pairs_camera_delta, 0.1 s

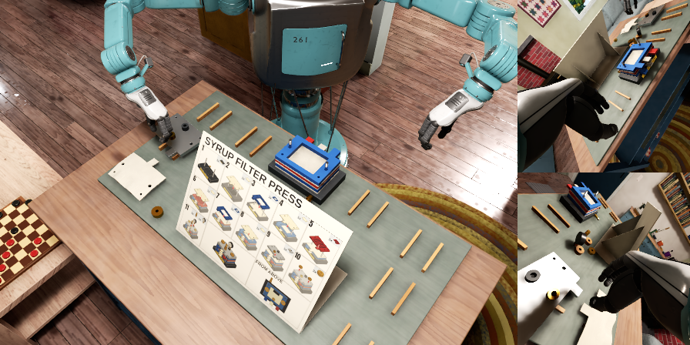R -278 -112 1219, -4 67 74, 72 54 -44, 34, tips 15 22 124, 21 71 126, 4 71 125. L 425 -83 1060, 3 61 79, 87 -40 27, 34, tips 15 -22 124, 21 -71 125, 4 -71 125. Base. Camera 1012, -3 -61 -79

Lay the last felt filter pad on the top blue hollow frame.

R: position x=+1 y=+0 z=+0 rotation rx=+0.0 ry=+0.0 rz=+0.0 grip=-1 thumb thumb_x=+0 thumb_y=+0 thumb_z=+0 index index_x=+0 index_y=+0 index_z=+0 middle middle_x=+0 middle_y=+0 middle_z=+0 | L: position x=+1 y=+1 z=+0 rotation rx=+0.1 ry=+0.0 rz=+0.0 grip=+1 thumb thumb_x=+0 thumb_y=+0 thumb_z=+0 index index_x=+0 index_y=+0 index_z=+0 middle middle_x=+0 middle_y=+0 middle_z=+0 | base forward=-2 left=-11 turn_left=+1.0
